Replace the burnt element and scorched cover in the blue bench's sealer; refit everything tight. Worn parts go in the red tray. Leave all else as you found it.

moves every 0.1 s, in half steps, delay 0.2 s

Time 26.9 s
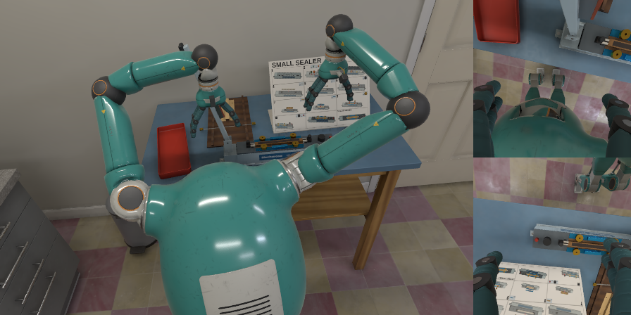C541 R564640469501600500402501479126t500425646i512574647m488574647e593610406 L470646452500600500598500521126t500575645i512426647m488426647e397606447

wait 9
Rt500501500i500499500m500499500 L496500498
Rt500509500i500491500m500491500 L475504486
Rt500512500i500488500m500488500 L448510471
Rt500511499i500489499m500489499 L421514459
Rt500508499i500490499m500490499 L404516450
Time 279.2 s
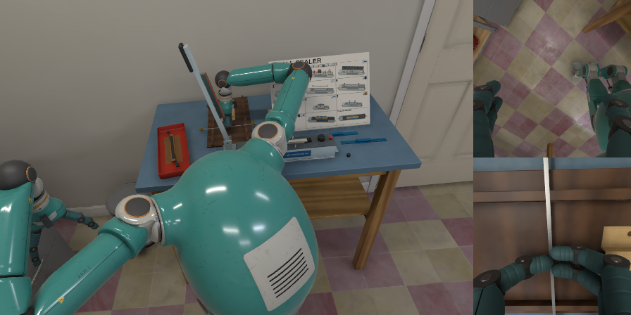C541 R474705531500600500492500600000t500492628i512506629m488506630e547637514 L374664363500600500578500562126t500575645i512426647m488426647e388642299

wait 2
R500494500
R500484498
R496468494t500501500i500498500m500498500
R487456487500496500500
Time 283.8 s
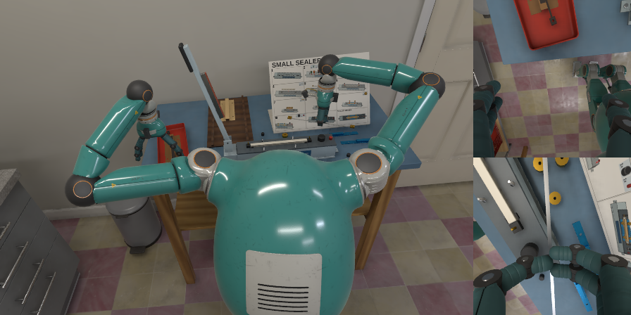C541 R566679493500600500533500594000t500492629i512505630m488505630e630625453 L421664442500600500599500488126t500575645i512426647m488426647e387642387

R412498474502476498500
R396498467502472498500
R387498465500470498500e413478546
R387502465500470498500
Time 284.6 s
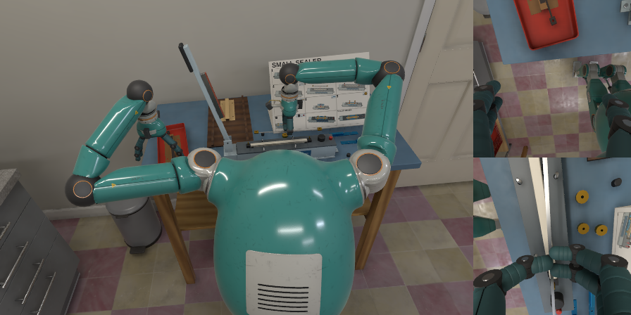C541 R532680482503600501501499600000t500492629i512505630m488505630e604620469 L421664442500600500599500488126t500575645i512426647m488426647e387642387

R498518498
R500506500500500502500
hold
hold
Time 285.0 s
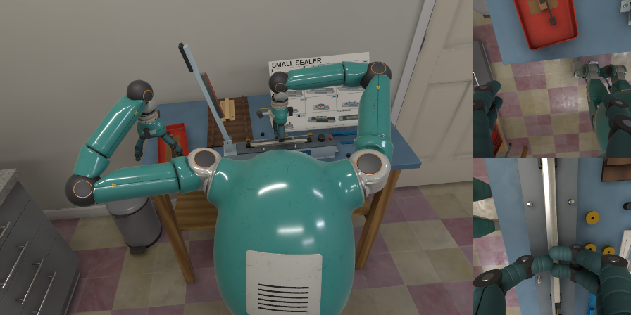C541 R526685480503600501496499600000t500492629i512505630m488505630e598622472 L422664442500600500599500488126t500575645i512426647m488426647e387642387

hold
R500500504500498500500
R500502506
R500506504
R500510500
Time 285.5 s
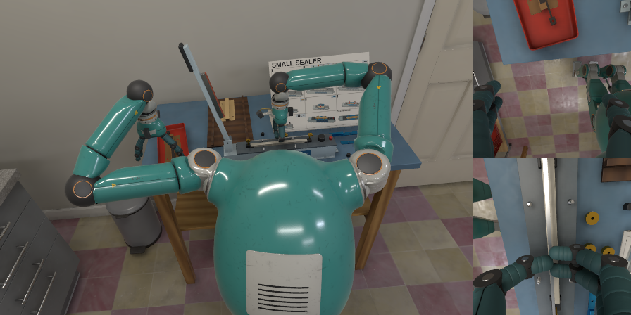C541 R526685481503600501495499600000t500492629i512505630m488505630e599622472 L422664442500600500599500488126t500575645i512426647m488426647e387642387

R500510500
R500510500
R500510500
R500510500
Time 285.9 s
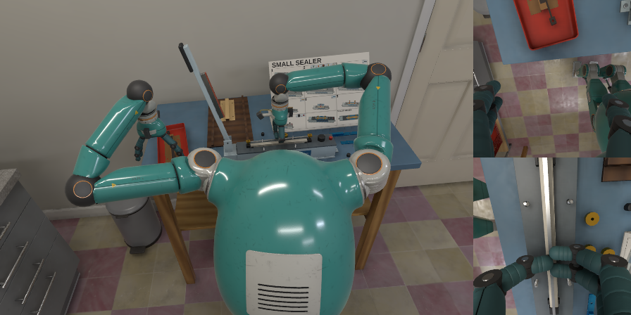C541 R526687481503600501495499600000t500492629i512505630m488505630e599623472 L422664442500600500599500488126t500575645i512426647m488426647e387642387

R500510500
R500510500
R500510500
R500510500
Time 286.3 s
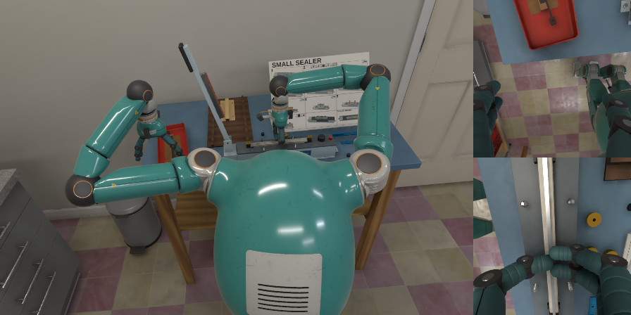C541 R526689481503600501495499600000t500492629i512505630m488505630e599625473 L421664442500600500599500488126t500575645i512426647m488426647e387642387

R500500500
hold
hold
hold
